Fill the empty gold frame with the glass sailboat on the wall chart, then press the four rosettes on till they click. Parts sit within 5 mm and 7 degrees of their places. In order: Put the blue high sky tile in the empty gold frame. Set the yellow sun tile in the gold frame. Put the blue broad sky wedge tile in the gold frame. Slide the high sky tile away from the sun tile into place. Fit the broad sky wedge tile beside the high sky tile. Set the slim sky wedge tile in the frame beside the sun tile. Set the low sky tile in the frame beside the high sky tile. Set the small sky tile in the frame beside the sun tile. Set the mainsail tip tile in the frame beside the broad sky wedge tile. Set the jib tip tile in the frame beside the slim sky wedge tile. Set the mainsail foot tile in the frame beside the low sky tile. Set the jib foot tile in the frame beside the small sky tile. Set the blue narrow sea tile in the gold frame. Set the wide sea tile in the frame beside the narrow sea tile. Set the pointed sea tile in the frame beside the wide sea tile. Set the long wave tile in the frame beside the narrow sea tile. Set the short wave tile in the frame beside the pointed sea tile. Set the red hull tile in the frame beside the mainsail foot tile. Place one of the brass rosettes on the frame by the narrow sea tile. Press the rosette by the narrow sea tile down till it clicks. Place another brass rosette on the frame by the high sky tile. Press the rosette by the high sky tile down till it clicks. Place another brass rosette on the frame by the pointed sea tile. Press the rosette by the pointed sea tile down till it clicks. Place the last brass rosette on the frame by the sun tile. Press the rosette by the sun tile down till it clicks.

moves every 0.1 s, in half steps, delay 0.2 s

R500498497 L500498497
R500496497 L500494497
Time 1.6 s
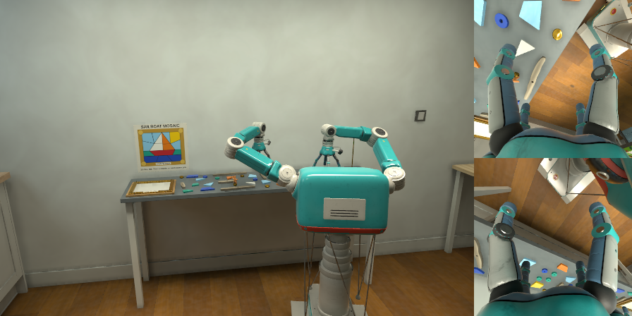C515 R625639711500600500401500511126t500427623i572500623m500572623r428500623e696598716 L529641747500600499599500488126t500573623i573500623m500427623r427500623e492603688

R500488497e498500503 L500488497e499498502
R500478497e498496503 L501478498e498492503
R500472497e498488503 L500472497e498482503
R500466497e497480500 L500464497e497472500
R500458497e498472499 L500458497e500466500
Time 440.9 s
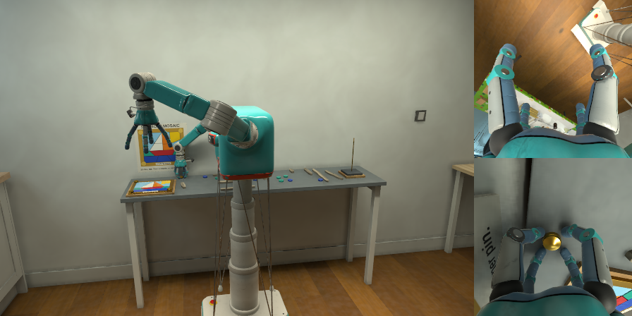C515 R396680809499600501461501408038t500474623i526500623m500526623r474500623e452584790 L420563533501600500488500599126t500573623i573500623m500427623r427500623e482536511

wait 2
Rt500504500i495500500m500496500r505500500
hold
Rt500505500i495500500m500496500r506500500
Rt500504500i495500500m500496500r506500500
Rt500505500i495500500m500496500r506500500
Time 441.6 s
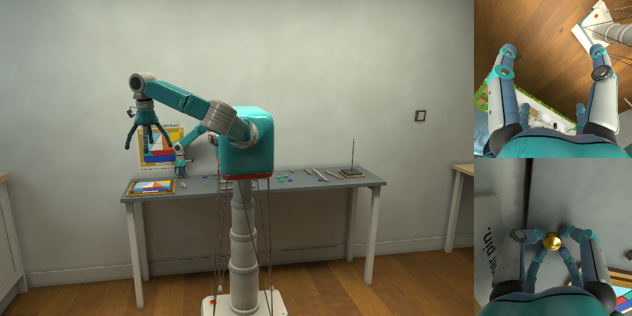C515 R396680809499600501461501408031t500478623i521500623m500523623r479500623e452584790 L420563533501600500488500599126t500573623i573500623m500427623r427500623e482536511

Rt500505500i497500500m500496500r503500500
R502500501t500499500i500500499m500496500r501500499
Rt500503499i494500498m500497499r506500498
Rt500508497i488500495m500491496r513500495
Rt500512495i482500492m500486493r518500492
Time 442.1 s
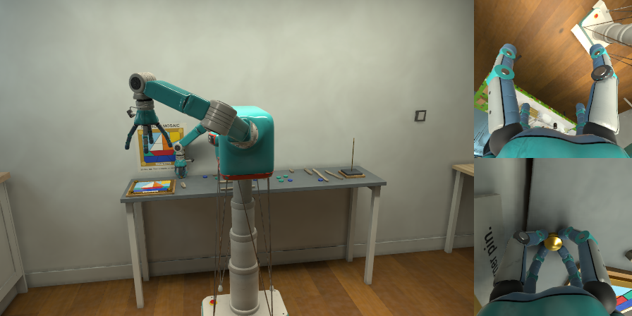C515 R396680809499600501461501408026t500480624i520500624m500520623r481500624e452583790 L420563533501600500488500599126t500573623i573500623m500427623r427500623e482536511

R503498500t500512494i482500491m500484492r519500491
R503494500
R501486498m500485493
R500476497
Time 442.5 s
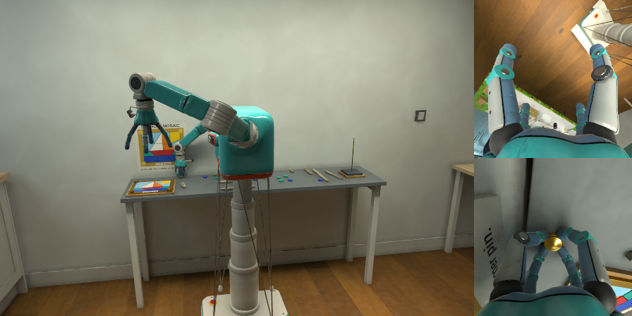C515 R396680809499600501461501408023t500482623i519500623m500518622r482500624e452583790 L420563533501600500488500599126t500573623i573500623m500427623r427500623e482536511

R498458489500512500500e501460508
R496432478499528502500e510438514
R492434470499552502500
R486462468500576500500
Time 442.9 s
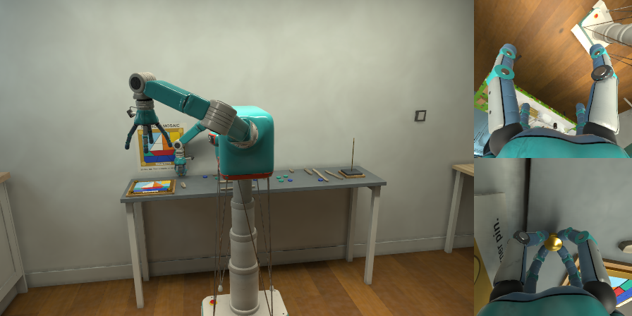C515 R396671807499600501453501412023t500482623i519500623m500518622r482500624e453575792 L420563534501600500488500599126t500573623i573500623m500427623r427500623e482536511

R480488466500592500500
R478496465499598502500
R478496465499600502500
R480494466500600503500
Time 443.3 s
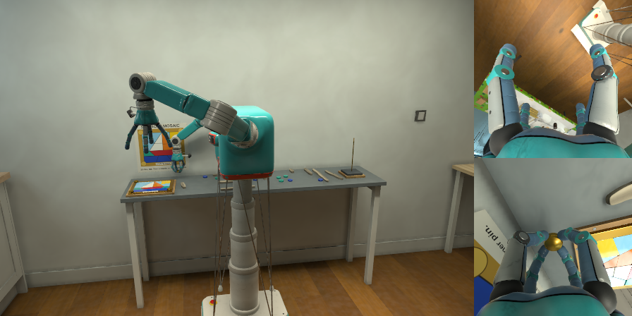C515 R392667801499600501414500449023t500482623i519500623m500518622r482500624e453572792 L420563534501600500488500599126t500573623i573500623m500427623r427500623e482536511

R480494466500600503500
R478496465499602502500e478502489
R478496465499600502500e477500488
R479494468500596503500
